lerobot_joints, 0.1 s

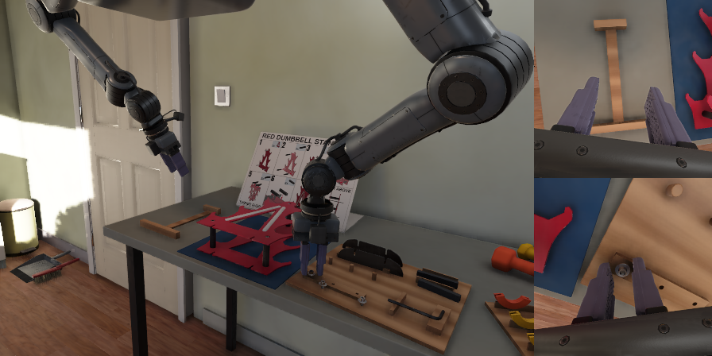R joints 13 43 -69 98 -47 -51 -102, 227 -196 30, 0 0 -100, 56 -83 0, 24. L joints 42 76 -111 127 7 -43 -104, 285 286 174, 45 -12 -89, -26 -97 0, 53. Torso joints 651. Base. Camera -415 -477 400, 82 52 -24, 54 -84 4
{"right_j1.pos": 13.1, "right_j2.pos": 42.8, "right_j3.pos": -68.8, "right_j4.pos": 98.4, "right_j5.pos": -46.8, "right_j6.pos": -51.5, "right_j7.pos": -101.6, "right_grip.pos": 26, "left_j1.pos": 42.2, "left_j2.pos": 75.8, "left_j3.pos": -110.6, "left_j4.pos": 126.6, "left_j5.pos": 7.3, "left_j6.pos": -43.0, "left_j7.pos": -104.0, "left_grip.pos": 57, "t1.pos": 651.1, "forward.pos": 0.0, "left.pos": 0.0, "turn_left.pos": 0.0}

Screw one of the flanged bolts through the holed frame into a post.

{"right_j1.pos": 13.1, "right_j2.pos": 42.8, "right_j3.pos": -68.8, "right_j4.pos": 98.4, "right_j5.pos": -46.8, "right_j6.pos": -51.5, "right_j7.pos": -101.6, "right_grip.pos": 0, "left_j1.pos": 42.2, "left_j2.pos": 75.8, "left_j3.pos": -110.6, "left_j4.pos": 126.6, "left_j5.pos": 7.2, "left_j6.pos": -43.0, "left_j7.pos": -104.0, "left_grip.pos": 57, "t1.pos": 651.1, "forward.pos": 0.0, "left.pos": 0.0, "turn_left.pos": 0.0}
